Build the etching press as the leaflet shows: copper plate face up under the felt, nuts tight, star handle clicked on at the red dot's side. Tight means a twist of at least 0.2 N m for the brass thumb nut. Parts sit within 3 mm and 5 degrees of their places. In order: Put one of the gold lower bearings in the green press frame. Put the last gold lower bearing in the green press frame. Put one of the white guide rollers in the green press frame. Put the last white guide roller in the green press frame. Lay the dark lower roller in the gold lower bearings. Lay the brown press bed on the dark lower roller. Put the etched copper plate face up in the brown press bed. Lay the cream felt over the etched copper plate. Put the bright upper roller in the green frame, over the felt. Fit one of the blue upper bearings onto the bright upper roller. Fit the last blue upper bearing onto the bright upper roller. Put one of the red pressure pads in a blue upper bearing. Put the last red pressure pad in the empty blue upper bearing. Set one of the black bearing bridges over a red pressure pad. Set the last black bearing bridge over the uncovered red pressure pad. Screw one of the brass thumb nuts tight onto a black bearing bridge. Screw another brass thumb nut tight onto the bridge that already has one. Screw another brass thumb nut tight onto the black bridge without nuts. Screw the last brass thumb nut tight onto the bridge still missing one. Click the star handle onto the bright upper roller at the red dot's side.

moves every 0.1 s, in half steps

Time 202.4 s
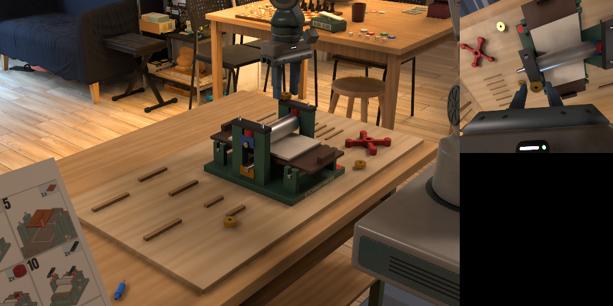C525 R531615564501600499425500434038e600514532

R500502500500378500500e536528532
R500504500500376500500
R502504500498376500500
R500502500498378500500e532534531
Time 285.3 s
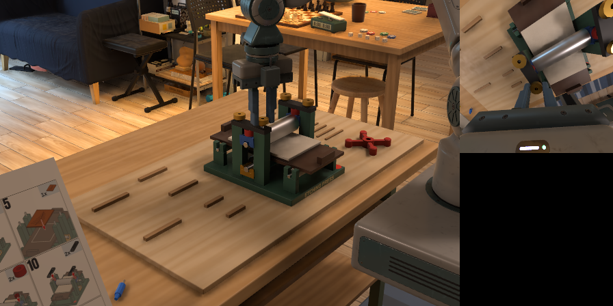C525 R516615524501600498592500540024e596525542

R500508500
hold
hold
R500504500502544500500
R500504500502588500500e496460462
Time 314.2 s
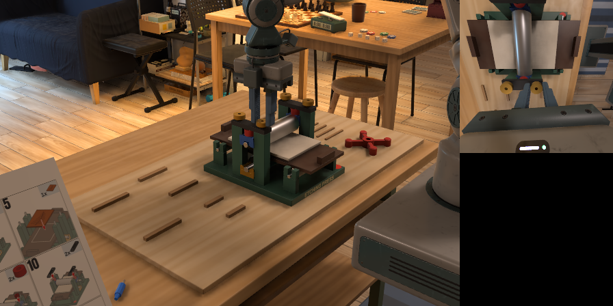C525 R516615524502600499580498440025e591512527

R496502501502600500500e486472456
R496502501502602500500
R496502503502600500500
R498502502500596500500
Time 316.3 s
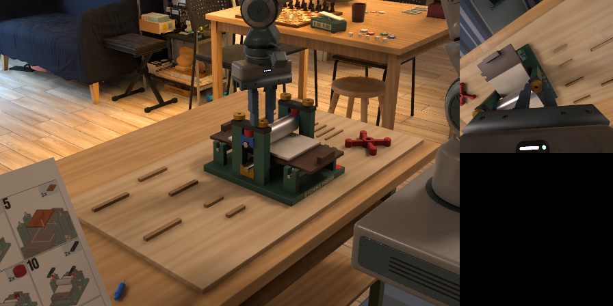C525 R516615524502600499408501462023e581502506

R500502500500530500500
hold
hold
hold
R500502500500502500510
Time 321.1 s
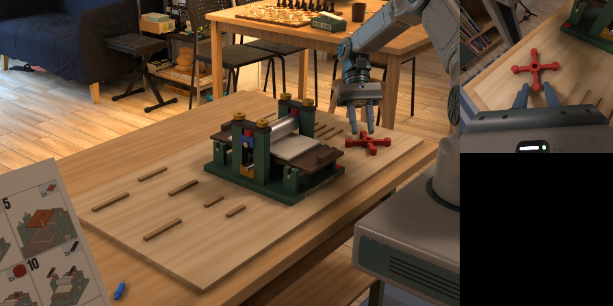C525 R583649589503571429400500496031e608561562

R500506500
hold
hold
hold
R500502500500500500469
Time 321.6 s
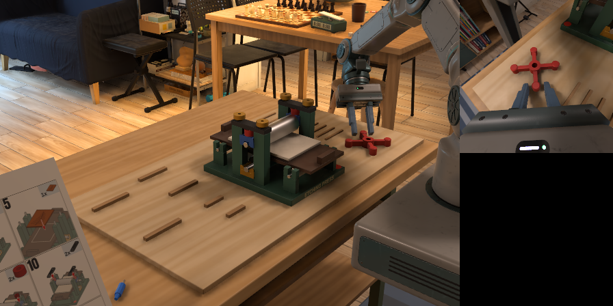C525 R583650589503571429400500496031e608562562

hold
hold
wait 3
R498480498501496506500
R493458497503490516500
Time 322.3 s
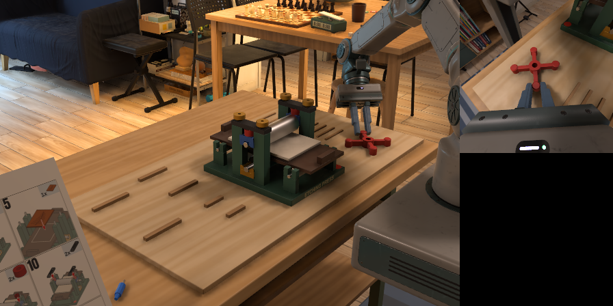C525 R583650589503571429400500495017e608561561

R486444492504474538500
R478448488506458558500
R473454486508448572500
R471458487511446575500
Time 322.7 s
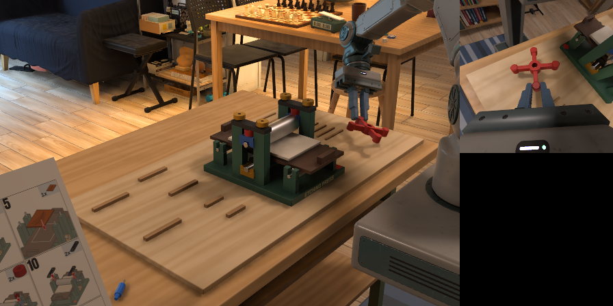C525 R579639587497573432408472474017e615552558

R471462487515444575500e558478482
R471462487517444574500
R471462487519444574500
R471462487522444571500
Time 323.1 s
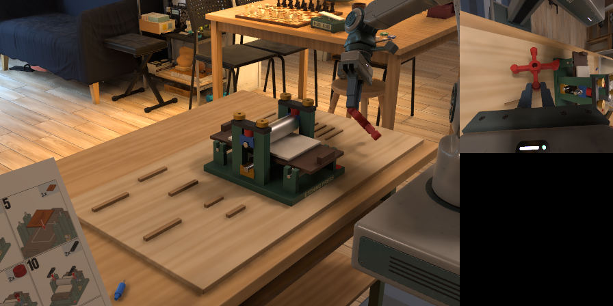C525 R573630584482575436456436437017e626549555

R469462487526444571500
R469462487528444570500e556500482
R469458485530444570500e556508484
R465452484532444568500
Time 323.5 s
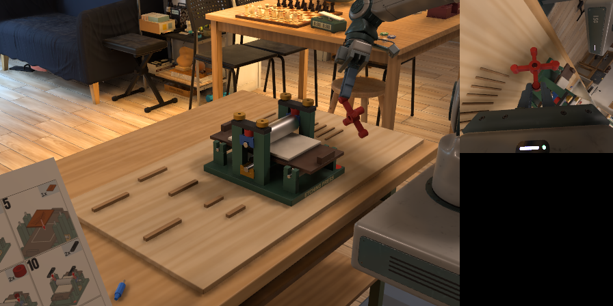C525 R567622582469575441517443419017e637549551

R453432474533448563500
R439414466533452559500
R432402461531458551500
R432408461528462546500
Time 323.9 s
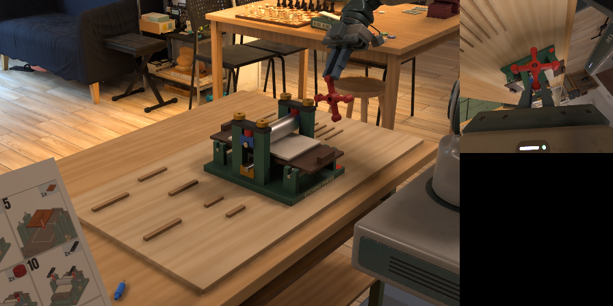C525 R557608576459573445558474423017e643547548

R446454469520472535500e508504499
R464512480514482524500e508524509
R482562491506490511500e507538515
R494582499
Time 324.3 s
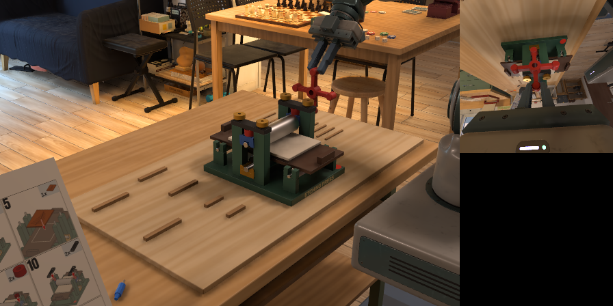C525 R548603571453571447574498433017e644551549

R500574500500500500500
R502552502
R502526500
hold
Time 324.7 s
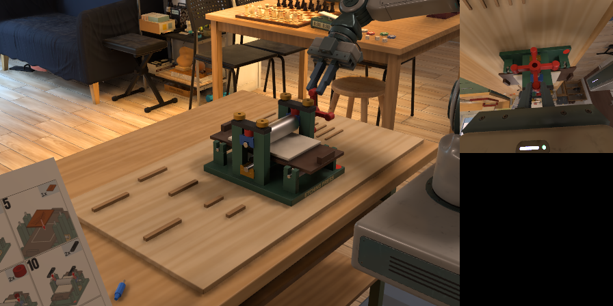C525 R547615571453570446575499433017e645556551

hold
hold
R495502493
R492502489502498498500
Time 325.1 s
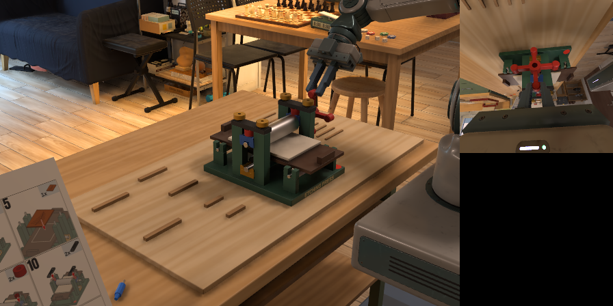C525 R547616570453570447575499433017e645556551

R492502487
R492500491
R493502493
R493500495
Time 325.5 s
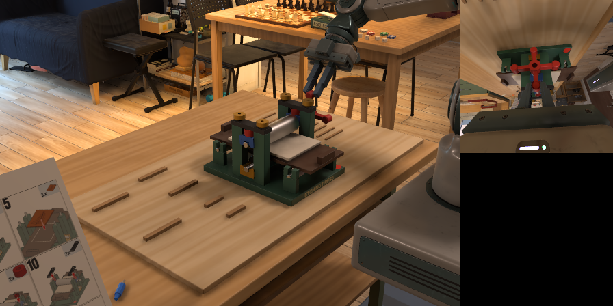C525 R545616568455571447575499434017e644555551

R495502493
R495500493
R495502493
R493502493
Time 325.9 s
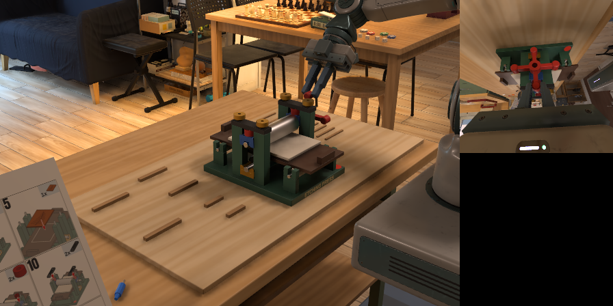C525 R544615567455571447575499434017e643555551

R492502491
R492500491
hold
hold
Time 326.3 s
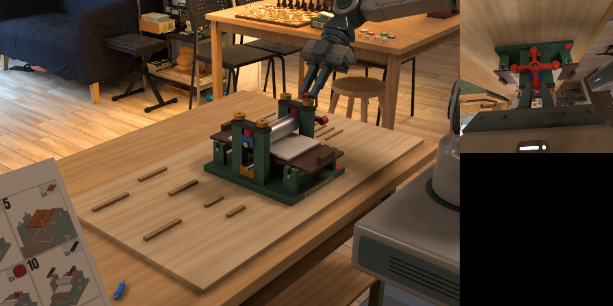C525 R543615565455571447575499434017e643554551

hold
R498502498
R497502496
R495502495
R497502494
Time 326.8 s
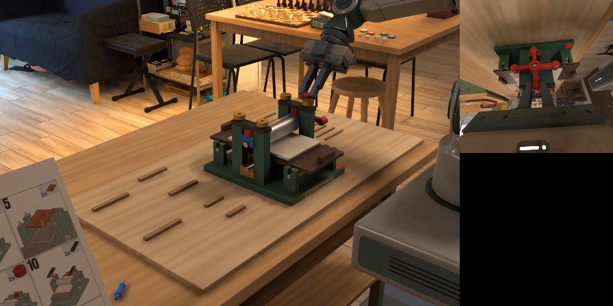C525 R542615565454571447575499434017e643554551

hold
hold
hold
R498502498498500500513
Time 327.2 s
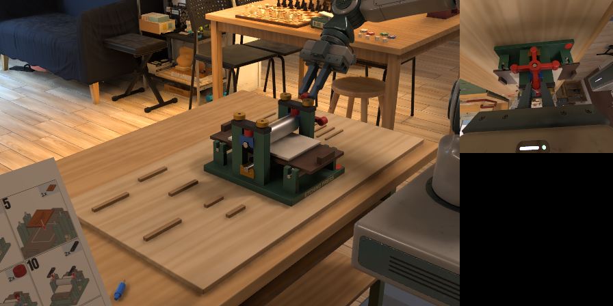C525 R542615565455572447575499434019e643554551

hold
R500502500
R510502509
R522502521500500500484
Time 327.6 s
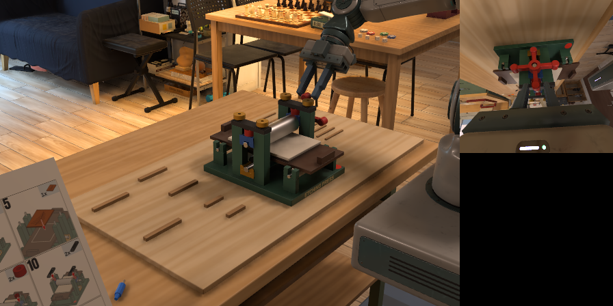C525 R543615566455571446575498434029e643554551

R525516528
R521534525
R512554512
R507568507502500500496
